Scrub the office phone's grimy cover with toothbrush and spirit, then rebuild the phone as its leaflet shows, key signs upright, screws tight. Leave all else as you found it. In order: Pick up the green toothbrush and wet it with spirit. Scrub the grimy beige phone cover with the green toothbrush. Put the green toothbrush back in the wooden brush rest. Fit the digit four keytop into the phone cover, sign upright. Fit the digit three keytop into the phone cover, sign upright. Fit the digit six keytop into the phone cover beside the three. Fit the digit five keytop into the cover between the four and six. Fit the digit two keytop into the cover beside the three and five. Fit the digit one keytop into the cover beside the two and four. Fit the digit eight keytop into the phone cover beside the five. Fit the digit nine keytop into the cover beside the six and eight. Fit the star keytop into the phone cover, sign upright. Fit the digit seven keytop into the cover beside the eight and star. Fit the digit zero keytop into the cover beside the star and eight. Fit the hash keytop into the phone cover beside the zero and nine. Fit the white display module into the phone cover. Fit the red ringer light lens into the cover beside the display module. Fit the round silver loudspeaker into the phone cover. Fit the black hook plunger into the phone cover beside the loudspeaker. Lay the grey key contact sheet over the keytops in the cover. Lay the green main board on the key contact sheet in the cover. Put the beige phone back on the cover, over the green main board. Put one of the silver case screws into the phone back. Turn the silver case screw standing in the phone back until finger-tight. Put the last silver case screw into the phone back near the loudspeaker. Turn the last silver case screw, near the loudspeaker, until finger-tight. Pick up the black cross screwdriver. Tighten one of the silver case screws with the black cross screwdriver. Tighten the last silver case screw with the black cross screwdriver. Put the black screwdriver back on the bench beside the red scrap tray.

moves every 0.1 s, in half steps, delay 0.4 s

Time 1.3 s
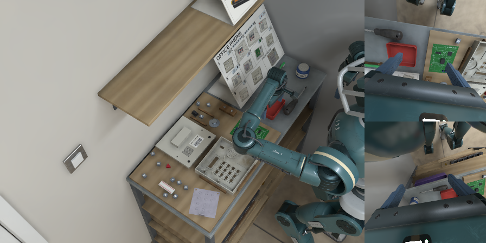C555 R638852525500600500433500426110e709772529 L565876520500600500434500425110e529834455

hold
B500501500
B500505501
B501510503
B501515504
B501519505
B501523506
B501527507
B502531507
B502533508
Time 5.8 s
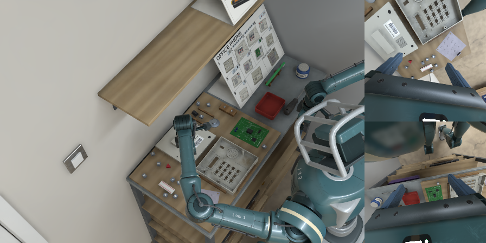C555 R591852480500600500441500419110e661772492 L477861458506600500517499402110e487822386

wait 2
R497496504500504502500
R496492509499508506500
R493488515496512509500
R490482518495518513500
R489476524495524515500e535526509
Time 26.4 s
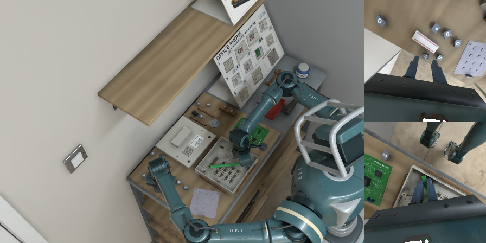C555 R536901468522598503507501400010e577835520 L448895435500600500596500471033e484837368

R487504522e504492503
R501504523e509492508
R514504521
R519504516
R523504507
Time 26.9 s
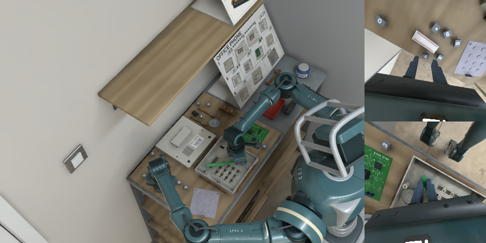C555 R531901471522598502507500400010e575836519 L448895435500600500596500471033e484837368

R525504497
R525504489
R520504484
R507504477
R495504474
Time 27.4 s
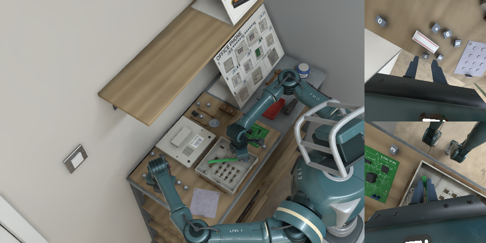C555 R535901474521598502507501400010e579835522 L448895435500600500596500471033e484837368

R493504482
hold
R498504498
hold
R498504498
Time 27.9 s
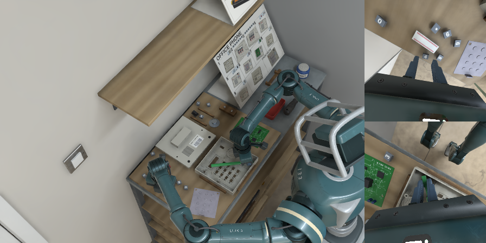C555 R537901469522598503507501400010e578835521 L449895435500600500596500471033e484837368

R495504493
R490504490
R484504499
R480504510
R476504517
R476504519
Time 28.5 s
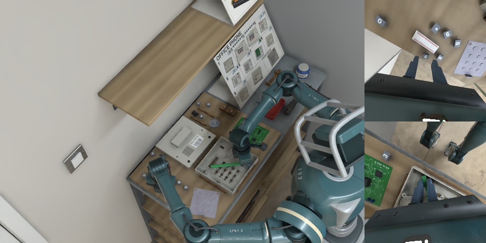C555 R537901468522598503507501400010e577835520 L449895435500600500596500471033e484837368

R487504522
R501504523
R514504519
R519504514
R523504507
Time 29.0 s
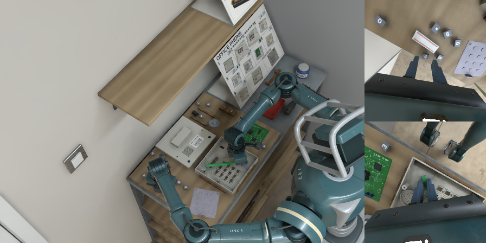C555 R531901470522598502507501400010e575836519 L449895435500600500596500471033e484837368

R525504499
R522504490e507492506
R520504484e500496500
R507504475e493500494
R494504472
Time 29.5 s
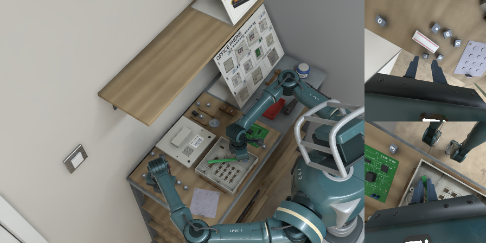C555 R534901474522598502507501400010e579835522 L448895435500600500596500471033e484837368

R486504477
R487504483
R484504497
R478504510
R474504517
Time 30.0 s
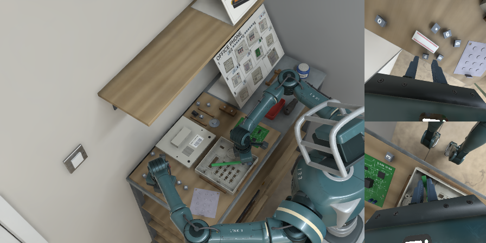C555 R537901470521598502507501400010e578835521 L449895435500600500596500471033e484837369

R474500519
R481482512
R487458505
R482446500
R478448497
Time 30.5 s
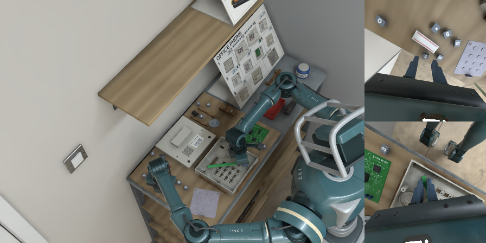C555 R533901469522598502507501400010e575835519 L449895435500600500596500471033e484837368

R486470499
R494490499
hold
R500500500
R502500500
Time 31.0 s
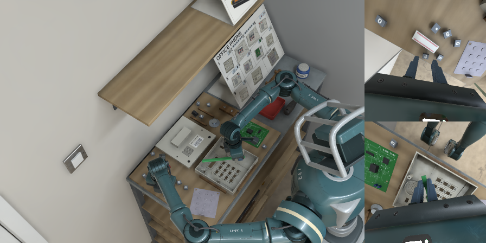C555 R528891471522598502507501400010e574831517 L448895435500600500596500471033e484837368

R513504497
R524512493
R537530487e512506513
R544542485
R531536488
R513526495
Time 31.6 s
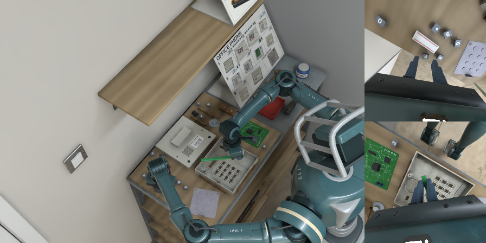C555 R528890470522598502507501400010e574830517 L448895435500600500596500471033e484837368

R504520499500500500500
R500516500
R500512500
R500508500
R501504504
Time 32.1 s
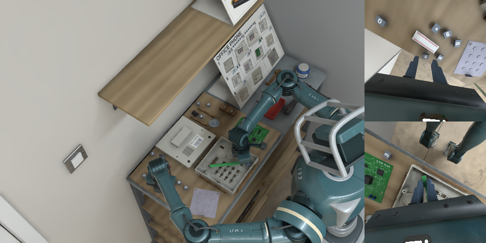C555 R536898468521598502507501400010e576833520 L448895435500600500596500471033e484837368

R500504508
R494504507
R487504505
R487504501
R494504499
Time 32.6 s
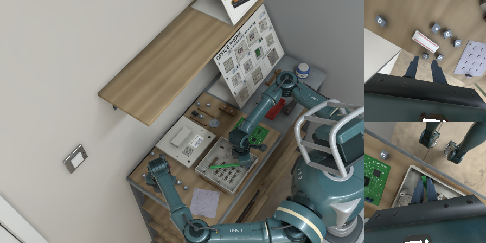C555 R536901468521598502507501400010e576835520 L448895435500600500596500471033e484837368

R503504495
R510504492
R510504492
R507504495500500500500
R504504499
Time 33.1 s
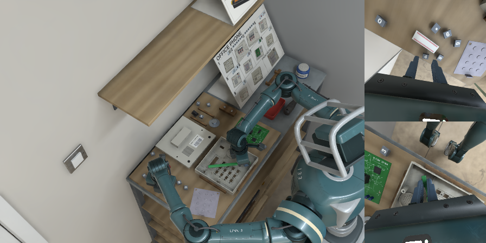C555 R534901469522598503507501400010e576835519 L448895435500600500596500471033e484837368

R504502501
R502488502
R497470504
R478450508
R460444514
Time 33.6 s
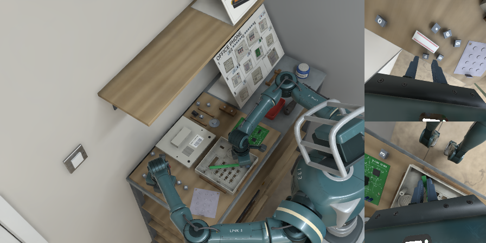C555 R536901467521598503507501400010e576835519 L448895435500600500596500471033e484837368

R458464514
R467486511e487486485
R482496507e493492492
hold
hold
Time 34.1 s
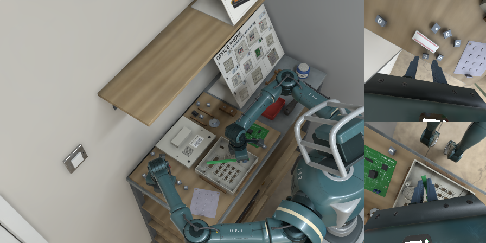C555 R531891469521598503507501400010e575831518 L448895435500600500596500471033e484837368

R500502500
hold
hold
R511504496
R524512491
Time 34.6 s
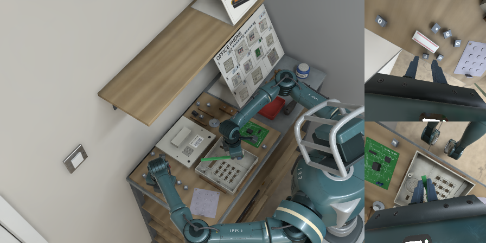C555 R527889471521598503507501400010e574829517 L448895435500600500596500471033e484837368

R537528487
R544542485
R531538488
R513526495
R502518498
R500514500
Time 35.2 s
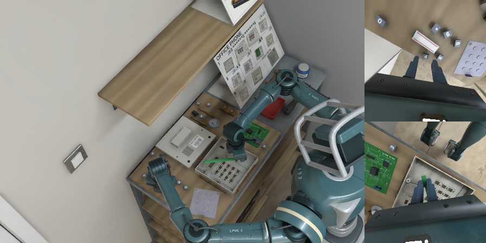C555 R532893469521598503507501400010e575831518 L448895435500600500596500471033e484837368

R500512500
R500510500
R501506504
R500506508
R494506509
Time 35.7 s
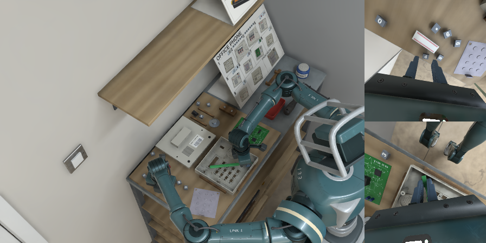C555 R536900468521598503507501400010e576835520 L448895435500600500596500471033e484837368

R489506506
R489506502
R494506499
R501506496
R508504493
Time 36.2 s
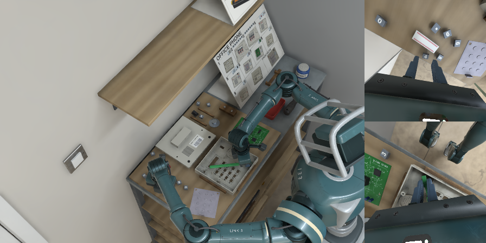C555 R536901468521598502507501400010e576835520 L449895435500600500596500471033e484837368

R510506492
R507506495
hold
R504502501
R504488501e504486503
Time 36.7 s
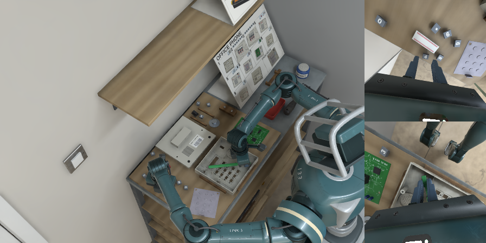C555 R535901468521598503507502400010e576835519 L448895435500600500596500471033e484837368

R497470504
R478452508
R460446514
R458462514
R467484511
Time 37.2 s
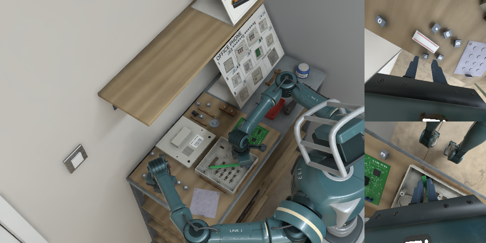C555 R536900468521598503507501400010e576834519 L448895435500600500596500471033e484837368

R480496506
hold
hold
hold
R513506497
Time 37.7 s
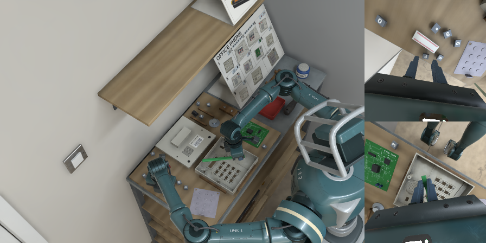C555 R528890470522598502507501400010e574830517 L448895435500600500596500471033e484837368

R526512491
R539528488
R544540485
R531538490
R515528495e505508505
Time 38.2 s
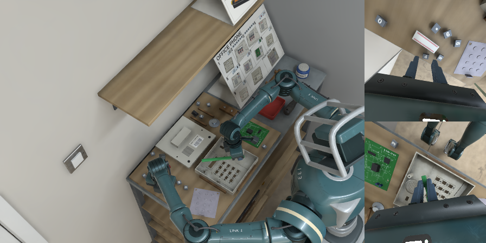C555 R529890470521598503507501400010e574830517 L448895435500600500596500471033e484837368

R504520499e500500500
R500514500e502504502
R500510500
R500510500
R499506504
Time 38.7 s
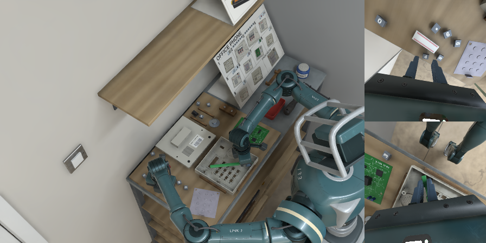C555 R536899468521598503507501400010e576834520 L448895435500600500596500471033e484837368

R499506506
R492506507
R489506506
R489506504
R494506499
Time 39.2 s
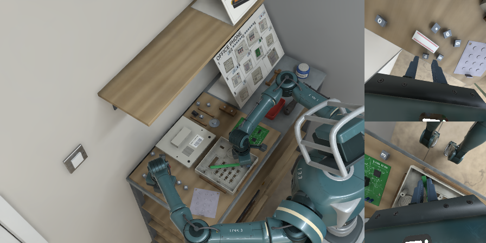C555 R536901468521598503507501400010e576835520 L448895435500600500596500471033e484836368

R503506495
R508506491
R509506494
R507506495
R506506499
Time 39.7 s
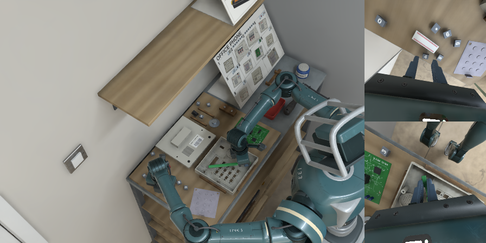C555 R534901469521598503507502400010e576835519 L449895435500600500596500471033e484836369

R506502499
R504488501
R495470503
R476452509
R460446514
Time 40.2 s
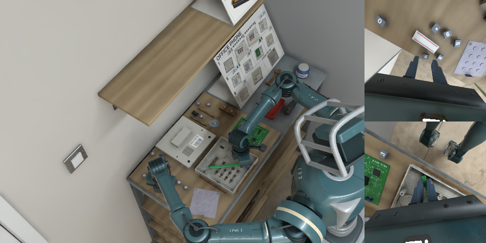C555 R536901468521598503507501400010e576835519 L448895435500600500596500471033e484836368

R460462514
R467484511
R480496506
hold
hold
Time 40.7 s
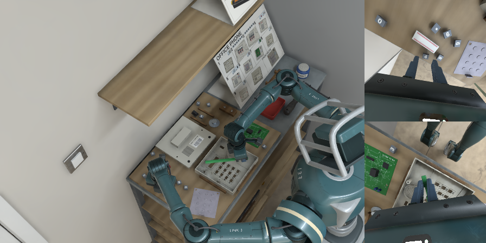C555 R530891470521598502507501400010e575831518 L448895435500600500596500471033e484836368

hold
R513506497
R526514491e509500508
R537528487e510506510
R542538484e512514513
R531538488498500500500
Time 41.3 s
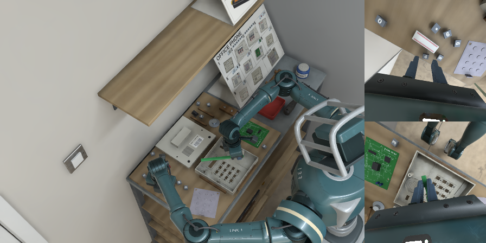C555 R527890471521598503507501400010e574830517 L448895435500600500596500471033e484836368

R513528495
R504520499
R502516500
R500510500
R498508500
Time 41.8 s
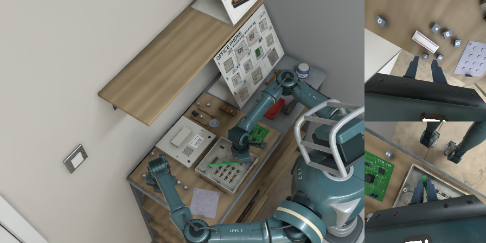C555 R536897468521598503507501400010e576833520 L448895435500600500596500471033e484837368

R499506504
R498506508
R494506509
R489506506
R489506502
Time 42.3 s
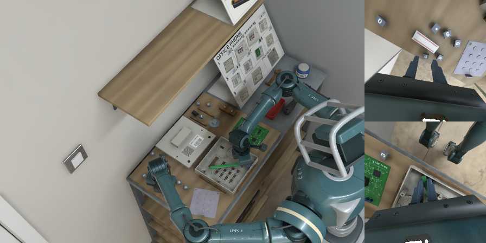C555 R536901468521598502507501400010e576835520 L448895435500600500596500471033e484837368

R494506499
R501506494
R508506491
R510506492
R507506495
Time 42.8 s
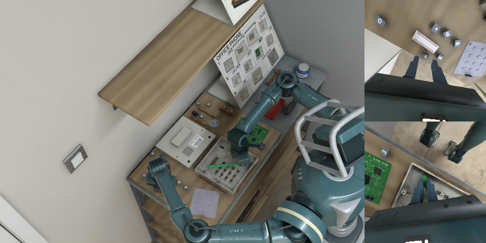C555 R535901469522598502507501400010e576835519 L449895435500600500596500471033e484837368

hold
R504502499
R504488501
R497470504
R478452508
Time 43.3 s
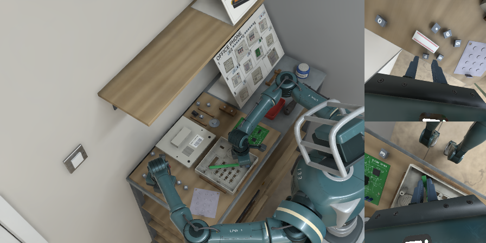C555 R535901468521598503507501400010e576835519 L448895435500600500596500471033e484837368

R460446514
R458462514
R467486511
R482498507
hold
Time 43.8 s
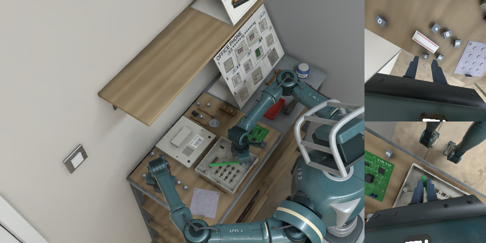C555 R534895468521598502507501400010e576832519 L449895435500600500596500471033e484837368

hold
R511504496
R524512491502500500500e509494508
R537528487
R542538484
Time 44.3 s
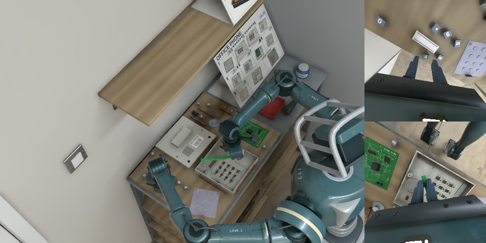C555 R527890471522598502507500400010e574830517 L448895435500600500596500471033e484837368

R531538488
R513526495
R504518499
R500516500
R500512500
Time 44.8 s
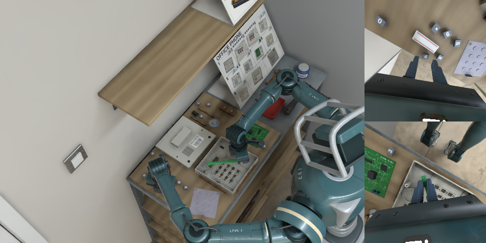C555 R534895468521598503507502400010e576832519 L448895435500600500596500471033e484837368

R500508500
R499504504
R498504508
R494504509
R489504506
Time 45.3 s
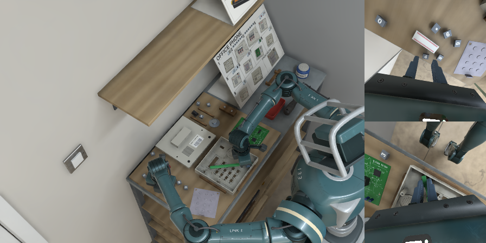C555 R536901468521598503507502400010e576835519 L448895435500600500596500471033e484837368

R489504502
R494504499
R501504494
R508504491
R510504492
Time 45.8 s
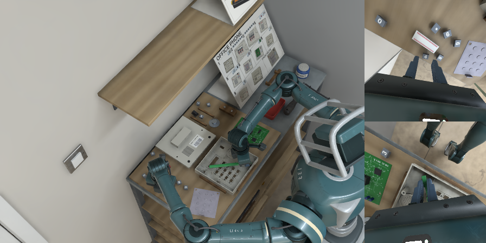C555 R535901469521598503507501400010e576835519 L449895435500600500596500471033e484837368

R507504495
R504504499
R504502501
R504488503
R497470504
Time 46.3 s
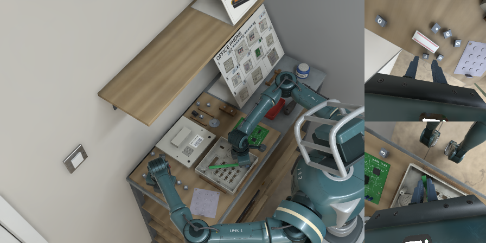C555 R535901468521598503507502400010e575835519 L448895435500600500596500471033e484837368

R478450508
R459444512
R458464514
R467486511
R482498507
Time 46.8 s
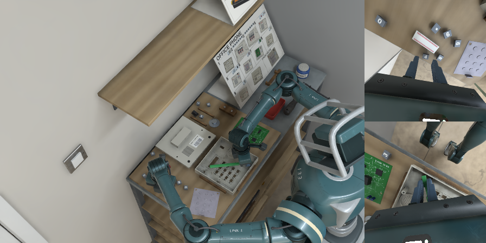C555 R536898468521598503507502400010e576833520 L448895435500600500596500471033e484837368

hold
hold
R500500500
R502500502
R507500516500498502500e512490511
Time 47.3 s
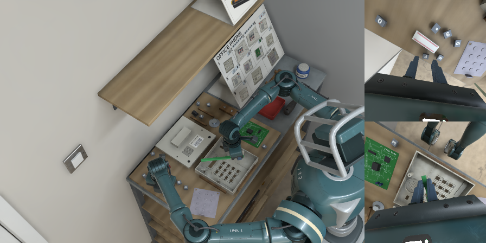C555 R527889471521598503507501400010e573830517 L448895435500600500596500471033e484837368

R515500534500494502500
R530498563500488502500
R544500591500484500500
R551500607500482500500
R554500613500480500500e587498553
R554500613500480500500e589498545
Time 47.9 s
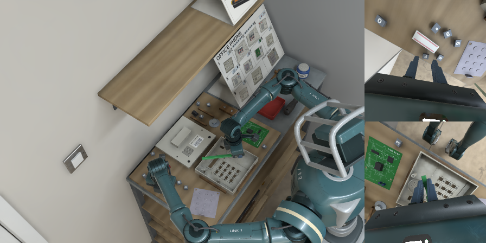C555 R529890474520598503509501400010e576829519 L448895435500600500596500471033e484837368

R552500611500480500500e588496537
R552500613502480500500
R554500613502480500500
R554500613500480500500
R552500613500480500500
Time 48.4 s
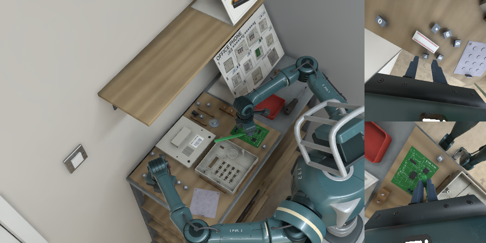C555 R543890503519598506526501403010e599829534 L448895435500600500596500471033e484837368

R552500613502480500500
R552500613502480500500e567498502
R554500615502480500500
R552498615502480500500
R552500613502480498500
